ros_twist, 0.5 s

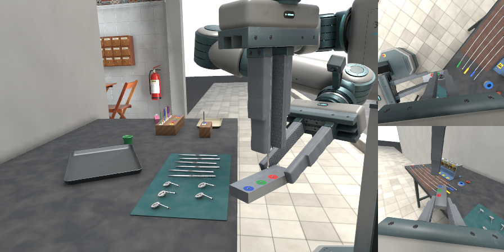R 667 -27 140, 90 -5 -43, -6 -100 0, 36. L 740 -1 211, -1 0 -100, 100 -9 -1, 20. Camera 1046 198 322, -63 -74 -24, -75 66 -4

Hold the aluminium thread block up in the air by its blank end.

right_twist: {linear: {x: -0.008, y: 0.013, z: 0.028}, angular: {x: 0.01, y: 0.00, z: 0.05}}
right_gripper: {position: 0.026}
left_twist: {linear: {x: 0.000, y: 0.000, z: 0.000}, angular: {x: 0.00, y: 0.00, z: 0.00}}
left_gripper: {position: 0.000}
